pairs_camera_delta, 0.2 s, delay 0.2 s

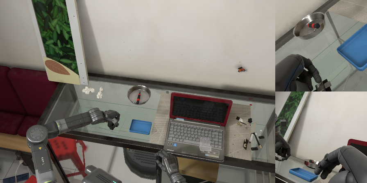R 105 340 1485, -47 -10 88, -1 -99 -12, 20, tips 15 29 125, 24 64 126, 6 64 125, -10 40 66, -21 39 60. L -128 195 1701, 18 70 69, -42 69 -59, 10, tips 17 -28 107, 18 -64 108, 6 -44 66, -10 -41 59, -21 -41 54. Camera 1422, -5 -66 -75

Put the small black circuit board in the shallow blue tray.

R: position x=+1 y=+0 z=+0 rotation rx=+0.0 ry=-0.1 rz=+0.1 grip=-1 thumb thumb_x=+0 thumb_y=+0 thumb_z=+0 index index_x=+0 index_y=+0 index_z=+0 middle middle_x=+1 middle_y=+0 middle_z=+0 ring ring_x=+0 ring_y=+0 ring_z=+1 little little_x=+1 little_y=+0 little_z=+0 | L: position x=+88 y=-8 z=-21 rotation rx=-1.2 ry=-2.9 rz=-6.1 grip=-10 thumb thumb_x=+0 thumb_y=-2 thumb_z=-2 index index_x=+0 index_y=+4 index_z=-1 middle middle_x=+0 middle_y=+0 middle_z=+0 ring ring_x=+0 ring_y=+0 ring_z=+0 little little_x=+0 little_y=+1 little_z=+0
